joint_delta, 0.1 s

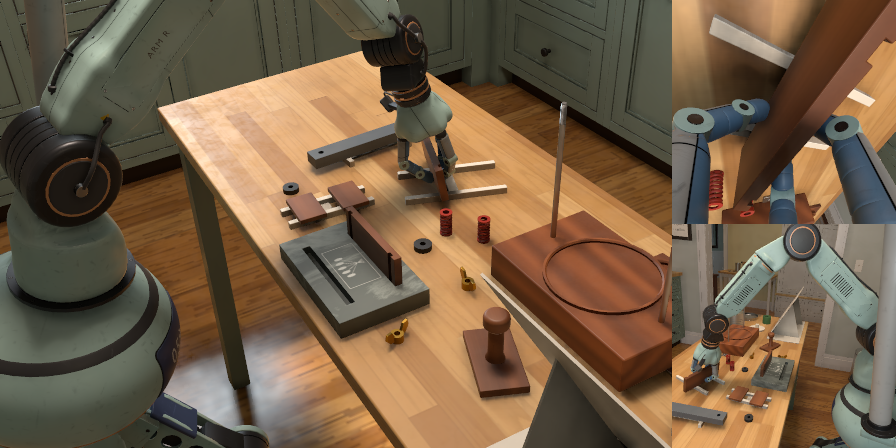R joints -32 34 99 -31 26 57, 486 273 32, 29 1 -96, 96 1 29, 5, tips 0 -22 145, 4 1 143, -6 1 143. Torso joints 228. Base. Camera 284 -915 779, 1 82 -57, 99 -7 -8

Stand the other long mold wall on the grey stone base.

R501503496501501498498t500507497i490496495m511496495 B500500500
